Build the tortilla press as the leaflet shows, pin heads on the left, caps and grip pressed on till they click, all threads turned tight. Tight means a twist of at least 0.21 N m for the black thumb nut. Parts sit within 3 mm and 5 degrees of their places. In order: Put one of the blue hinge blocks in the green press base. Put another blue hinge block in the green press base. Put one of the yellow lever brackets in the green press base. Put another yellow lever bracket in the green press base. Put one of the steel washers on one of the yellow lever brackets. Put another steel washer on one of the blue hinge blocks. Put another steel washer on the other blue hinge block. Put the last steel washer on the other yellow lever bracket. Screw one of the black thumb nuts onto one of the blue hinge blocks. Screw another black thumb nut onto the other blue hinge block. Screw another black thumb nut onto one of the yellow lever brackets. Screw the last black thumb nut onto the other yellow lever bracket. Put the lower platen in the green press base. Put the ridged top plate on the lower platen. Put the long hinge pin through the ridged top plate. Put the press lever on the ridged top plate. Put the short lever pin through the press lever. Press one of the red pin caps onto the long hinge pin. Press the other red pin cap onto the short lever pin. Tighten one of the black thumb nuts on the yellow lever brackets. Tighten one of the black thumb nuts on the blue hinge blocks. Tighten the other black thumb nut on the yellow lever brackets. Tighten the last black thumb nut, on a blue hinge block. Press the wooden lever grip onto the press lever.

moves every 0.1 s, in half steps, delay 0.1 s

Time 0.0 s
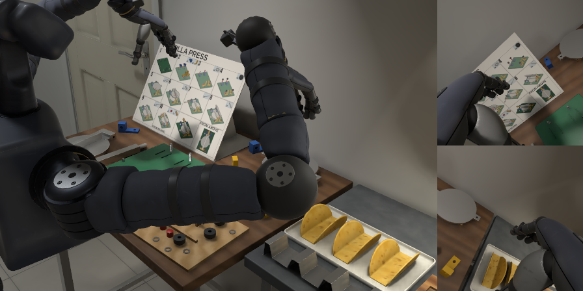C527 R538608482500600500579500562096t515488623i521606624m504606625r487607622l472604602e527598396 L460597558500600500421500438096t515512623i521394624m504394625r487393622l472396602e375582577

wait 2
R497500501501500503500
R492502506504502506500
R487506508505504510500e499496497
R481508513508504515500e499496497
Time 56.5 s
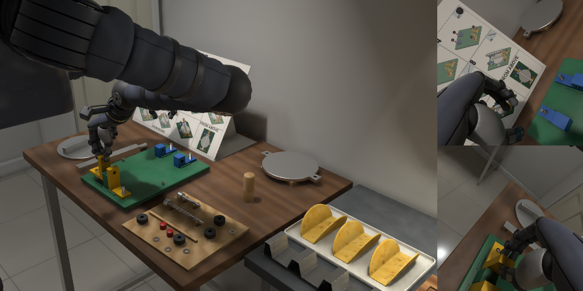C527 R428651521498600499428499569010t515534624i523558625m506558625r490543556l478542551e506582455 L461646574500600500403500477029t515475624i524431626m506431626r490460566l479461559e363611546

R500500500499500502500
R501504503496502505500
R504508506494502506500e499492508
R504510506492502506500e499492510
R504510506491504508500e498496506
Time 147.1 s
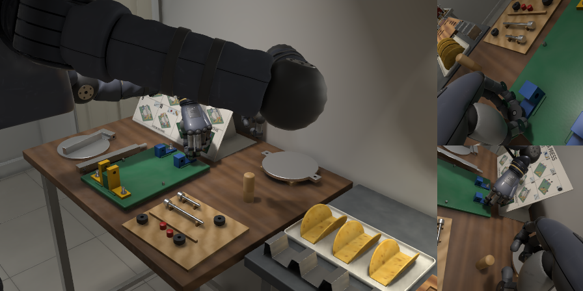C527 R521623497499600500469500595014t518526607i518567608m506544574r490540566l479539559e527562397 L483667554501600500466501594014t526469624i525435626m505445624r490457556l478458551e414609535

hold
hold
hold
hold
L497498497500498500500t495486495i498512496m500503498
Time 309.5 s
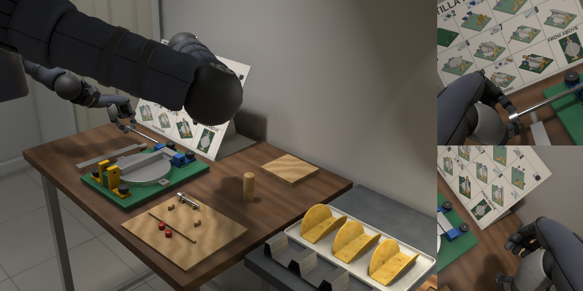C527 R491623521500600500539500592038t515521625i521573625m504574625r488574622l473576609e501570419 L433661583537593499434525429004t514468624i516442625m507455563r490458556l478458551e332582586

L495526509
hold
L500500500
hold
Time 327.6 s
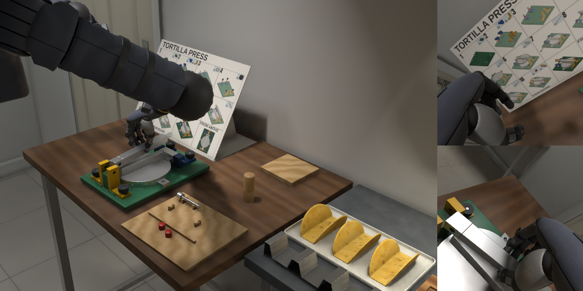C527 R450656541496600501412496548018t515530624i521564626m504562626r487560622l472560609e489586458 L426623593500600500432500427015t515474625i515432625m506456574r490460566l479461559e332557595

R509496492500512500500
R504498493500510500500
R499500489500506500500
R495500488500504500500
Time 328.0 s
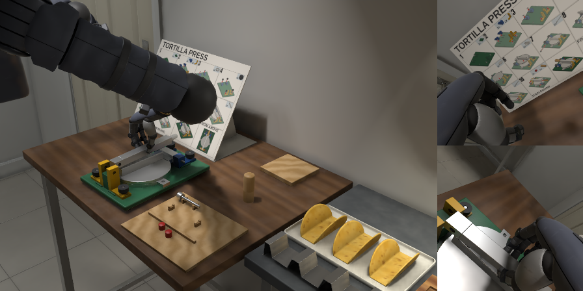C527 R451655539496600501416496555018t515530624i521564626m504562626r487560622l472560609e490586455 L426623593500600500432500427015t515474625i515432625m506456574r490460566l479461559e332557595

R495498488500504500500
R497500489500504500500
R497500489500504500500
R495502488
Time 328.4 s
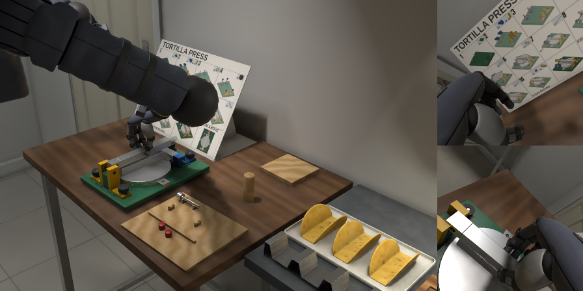C527 R450656537496600501418496557018t515530624i521564626m504562626r487560622l472560609e491586452 L426623593500600500432500427015t515474625i515432625m506456574r490460566l479461559e332557595

R493500489500502500500
R493502489
R492500491
R492500491500498500500e504494499
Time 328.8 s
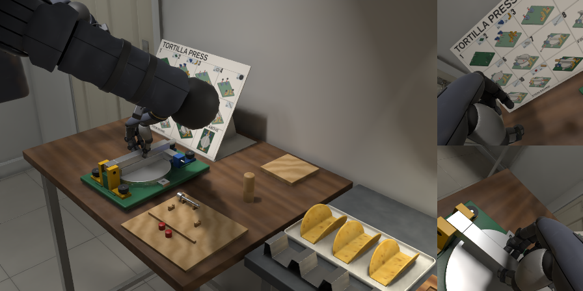C527 R449656535496600501419496559018t515530624i521564626m504562626r487560622l472560609e491587450 L426623593500600500432500427015t515474625i515432625m506456574r490460566l479461559e332557595

R494502494
R497504497
R497504497r501495498
hold
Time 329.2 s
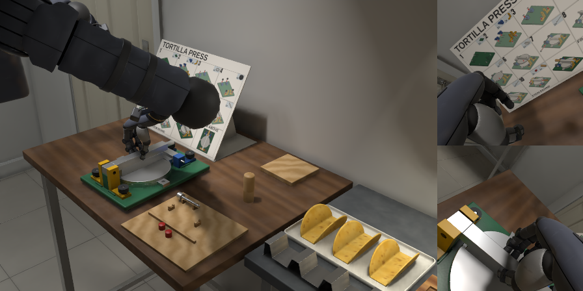C527 R448657534496600501419496558018t515530624i521564626m504562626r487560622l472560609e492586449 L426623593500600500432500427015t515474625i515432625m506456574r490460566l479461559e332557595

R501500498
hold
Rt498523492i499486495m500494497
R501502498t499511497i500493498m500497499r500498499
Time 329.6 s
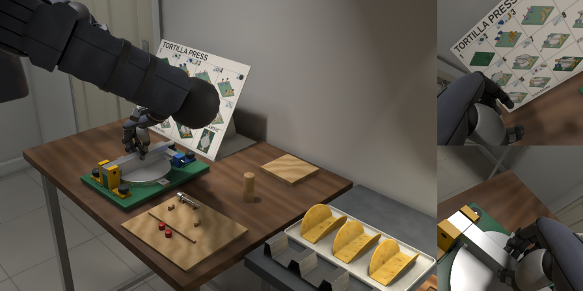C527 R448657534496600501419496558018t515530624i521564626m504562626r487560622l472560609e492586449 L426623593500600500432500427015t515474625i515432625m506456574r490460566l479461559e332557595

R501500498t500499500i501500500m500501500r500501500
Rt500498500i500502500m500502500r500502500l500502500
Rt500497500i500503500m500503500r500503500l500504500
Rt500497500i500503500m500504500r500504500l500505500
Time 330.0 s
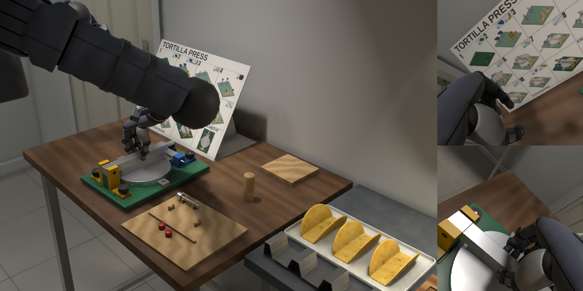C527 R448657534496600501419496558023t516528624i521566626m504564626r487562622l472561609e492586449 L426623593500600500432500427015t515474625i515432625m506456574r490460566l479461559e332557595

Rt500495500i500505500m500506500r500508500l500509500
Rt500497500i500503500m500504500l500509500
Ri500501500
R500486500r500502500
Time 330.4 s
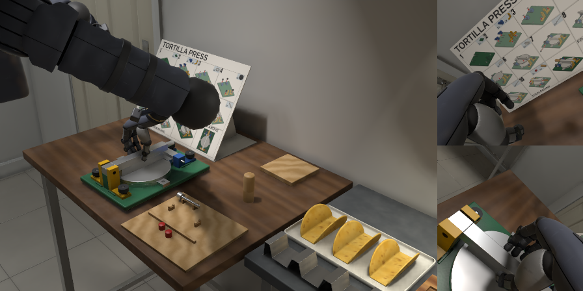C527 R448657534496600501419496558032t515524624i521571626m504570626r487569622l472570609e492586449 L426623593500600500432500427015t515474625i515432625m506456574r490460566l479461559e332557595

R503468499
R520458490501506498500 L509500484
R543460476501514498500 L524502457
R561470467500518500500 L542506430499500497500e559518505
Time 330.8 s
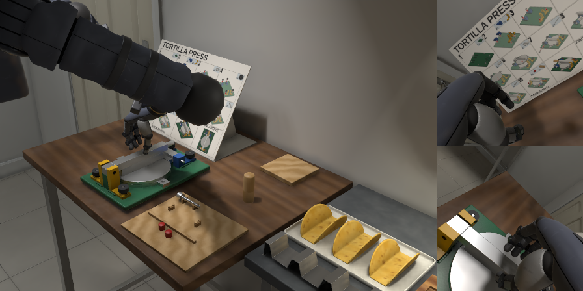C527 R451651532497600501420497560032t515523624i521570626m504570626r487570622l472572609e494584447 L428623591500600500432500427015t515474625i515432625m506456574r490460566l479461559e333557595

R569480462498520499500 L555510409497500497500e579524503
R572488460498522499500 L563514398495500496500e592534496
R571492462501522498500 L563518396495500496500e596540489
R569494462499520497500 L561520398496500494500e597542481
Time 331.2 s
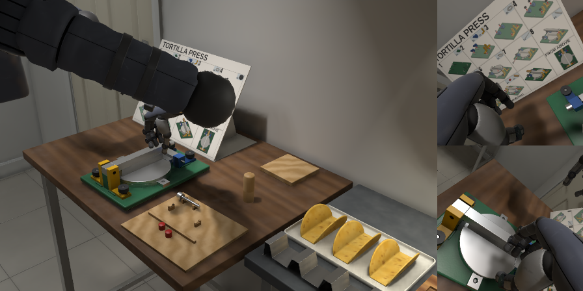C527 R465647524498600501431497572032t515523624i521570626m504570626r487570622l472572609e498579435 L440626571503600497431500427015t515474625i515432625m506456574r490460566l479461559e349562595

R567494461498520499500 L558522399496502494500e595542472
R567496461498520499500 L560524400496502494500e594544463
R569498462499520497500 L560528400496500494500e592544456
R571498462499518497500 L560532400496500494500e586546448
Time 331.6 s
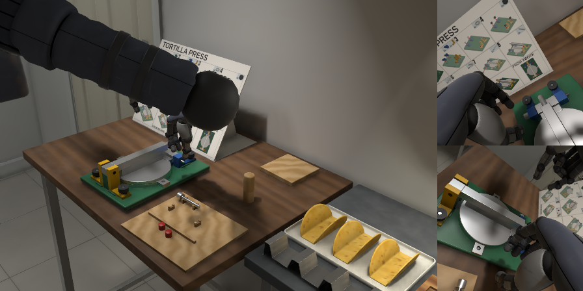C527 R480646516499600501442499582032t515523624i521570626m504570626r487570622l472572609e500575423 L453631549506600494431500428015t515474625i515432625m506456574r490460566l479461559e370572589

R572500460500518500500 L559536402496500494500e580546442
R570500460500518500500 L557542403494500494500e574546436
R567500461498518499500 L554546404494500494500e565544431
R566500465499516497500 L553552408494500494500e558544426
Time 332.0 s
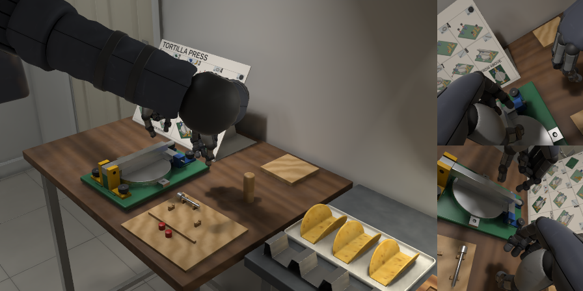C527 R496646507499600501454499589032t515523624i521570626m504570626r487570622l472572609e499572414 L466639528510599490431500428015t515474625i515432625m506456574r490460566l479461559e388581577

R561500469499514497500 L551562414496500494500e548544423
R549500474498510499500 L543572428496502494500e536542428
R536500480500506500500 L534576442496502494500e521538435
R521502488 L521570463e510532451
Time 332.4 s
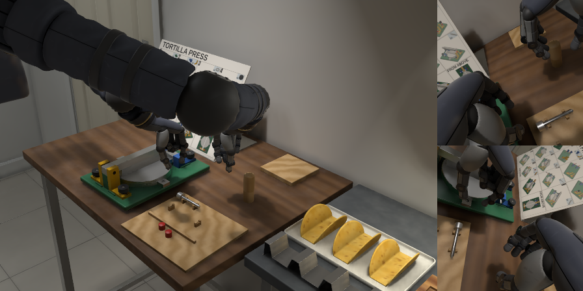C527 R508646501500600500462500593032t515523624i521570626m504570626r487570622l472572609e499570409 L476653510514598486430500428015t515474625i515432625m506456574r490460566l479461559e398591561

R508500496 L510556482e502524467
L503536497e499514485
L499516502
hold
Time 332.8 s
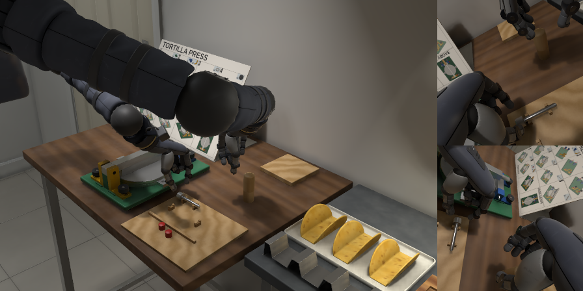C527 R510646500500600500463500593032t515523624i521570626m504570626r487570622l472572609e498570408 L478663506515598485430500428015t515474625i515432625m506456574r490460566l479461559e400596552

hold
L498502499
L498516499500498500500
L497532501
L497538501
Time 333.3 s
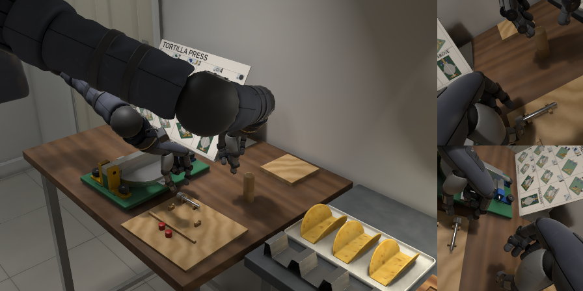C527 R510646500500600500463500593032t515523624i521570626m504570626r487570622l472572609e498570408 L478665506515598486431500428015t515474625i515432625m506456574r490460566l479461559e400597552

L499534502
L500522500
hold
hold
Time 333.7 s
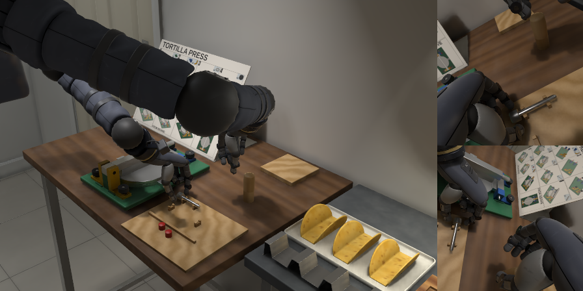C527 R510646500500600500463500593032t515523624i521570626m504570626r487570622l472572609e498570408 L478672506515598485431500428015t515474625i515432625m506456574r490460566l479461559e398599549

hold
Lt500494500i500505500
hold
Li500506500
Lt499495500i500506500
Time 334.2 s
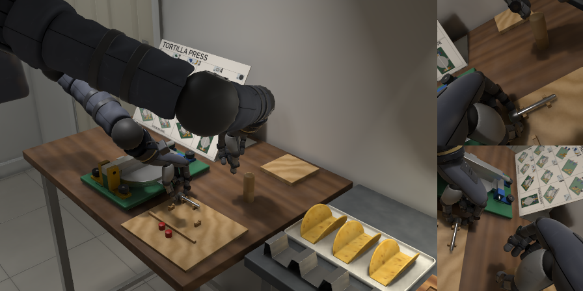C527 R510646500500600500463500593032t515523624i521570626m504570626r487570622l472572609e498570408 L478672506515598486431500428008t515469625i515436626m506456574r490460566l479461559e398599549

Lt500495500i501506500
Lt500499499i501502499
Lt501489496i502511496m500500499r500500498l500500499
Lt502480492i503520492m500500497r500500497l500500497
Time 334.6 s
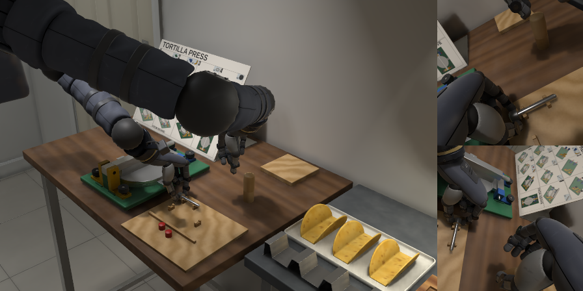C527 R510646500500600500463500593032t515523624i521570626m504570626r487570622l472572609e498570408 L478672506515598486431500428006t515468625i516438626m506456574r490460566l479461559e398599549

Lt503473489i504526489l501500497
Lm500500497r500500497
L498484499m500500497r500500497l501499498
L498456499t502476490m500500497l501500498
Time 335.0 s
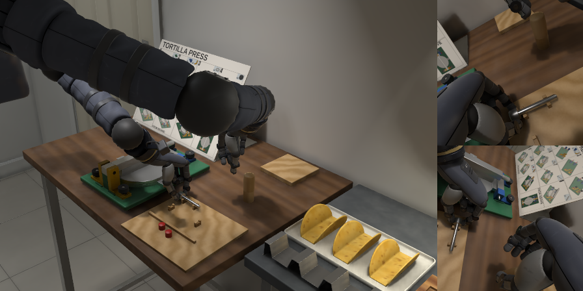C527 R510646500500600500463500593032t515523624i521570626m504570626r487570622l472572609e498570408 L478672507515598486431500428003t516466624i518439625m506456571r490460563l479461556e398599549

L485426506i503526488m500500497r500500497l500500498
L468408515t503476490m500500497r500500497l500500498
L445408526
L426418535498500499500t504476490i505525489m500500497r500499497l500499498e458474570
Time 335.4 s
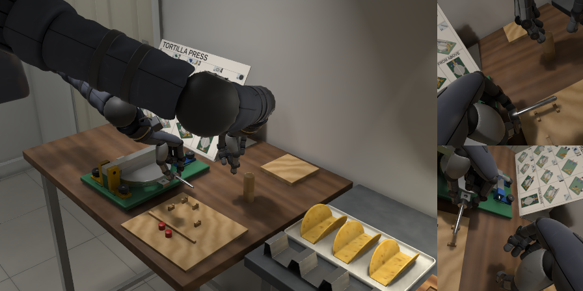C527 R510646500500600500463500593032t515523624i521570626m504570626r487570622l472572609e498570408 L473655508515598486431500428003t515466624i515440625m506456567r490460559l479460554e397596556

L411434540e445474572
L402450544e433478569
L397466546500502500500m500499498r499499499l500499499e422482565
L394478548e411482561
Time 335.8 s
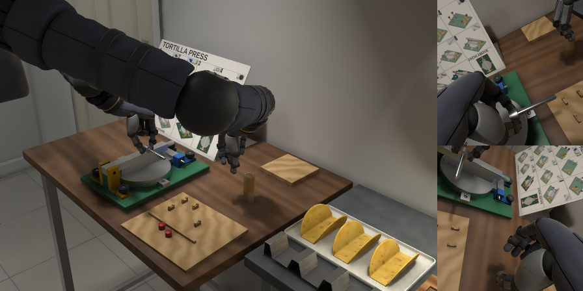C527 R510646500500600500463500593032t515523624i521570626m504570626r487570622l472572609e498570408 L454642517516598485431500428003t515466624i515440625m506456565r490459557l479460552e385591571

L392490549e400482554
L392502549m500500499r500499499l500499499e392480547
L392516547498500499500e386478539
L397530546e383474529
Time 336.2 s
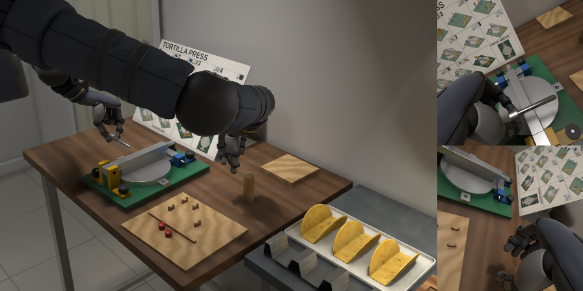C527 R510646500500600500463500593032t515523624i521570626m504570626r487570622l472572609e498570408 L431641528516597485430500428003t515466624i515440625m506455563r490458556l478458551e364587583

L409546540e392480515
L429560531e415488504
L451564520e446498497
L475556511
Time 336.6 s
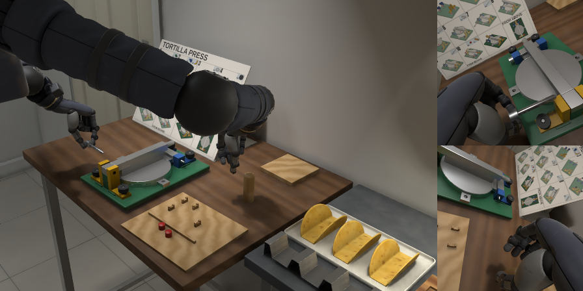C527 R509646500500600500463500593032t515523624i521570626m504570626r487570622l472572609e498570408 L413651535517597484430500428003t515466624i515440625m506455563r490458556l478458551e342583587

L492538504
hold
L500502500
hold
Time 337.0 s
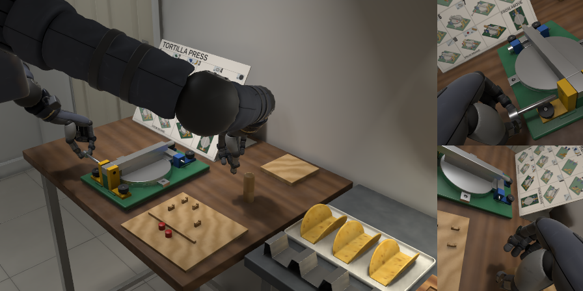C527 R510646500500600500463500593032t515523624i521570626m504570626r487570622l472572609e498570408 L411658536516597484430500428003t515466624i515440625m506455563r490458556l478458551e338584586

hold
L503502499
L506504496
L506504494502498501500
L507502492
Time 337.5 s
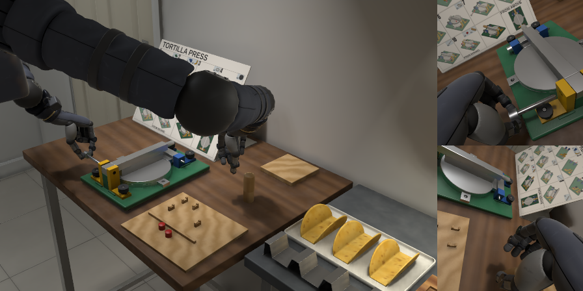C527 R509646500500600500463500593032t515523624i521570626m504570626r487570622l472572609e498570408 L412659536516597484430500428003t515466624i515440625m506455563r490458556l478458551e339585585

L507502492
L507500492
L509500492
L509500492
